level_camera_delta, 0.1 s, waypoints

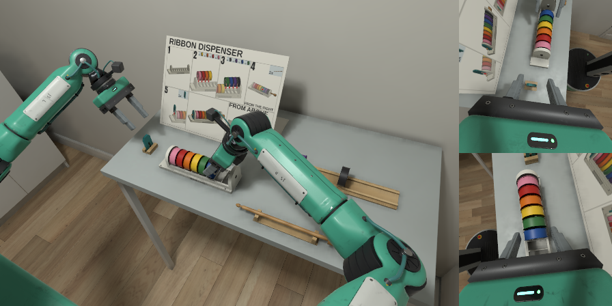R -98 628 554, -51 82 26, 45 0 89, 65. L -328 563 686, 53 80 -27, -46 0 -89, 50. Base. Camera 695, -6 73 68, 100 9 0

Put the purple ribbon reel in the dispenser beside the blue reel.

R523474500500500500509 L501500500500500500500 B500499500
